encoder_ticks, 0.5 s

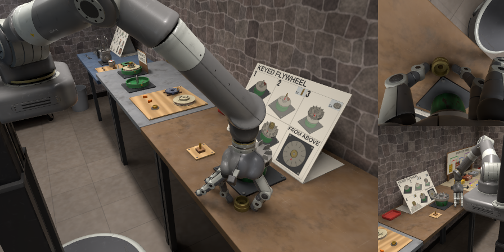R joints 63 68 31 85 -59 48 -150, 510 -407 25, 0 0 -100, -58 81 0, 52, tips 0 -39 175, 30 120 161, 0 36 178, -30 120 161. Torso joints 901. Base. Camera 135 -928 606, 35 81 -47, 90 -43 -6
2768,2820,2400,3013,1373,2590,345,52,0,-39,175,30,120,161,0,36,178,-30,120,161,901,0,0,2048

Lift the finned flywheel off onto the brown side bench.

2773,2802,2406,3023,1378,2599,339,52,0,-39,175,30,125,157,0,36,178,-30,125,157,901,0,0,2048
